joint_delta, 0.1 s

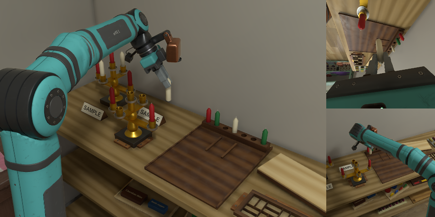R joints -29 3 94 -30 82 90, 669 216 256, 28 -42 -87, 83 55 0, 17. Camera -80 -537 782, 60 62 -51, 71 -70 -2

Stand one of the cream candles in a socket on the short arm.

R445486501505540541483
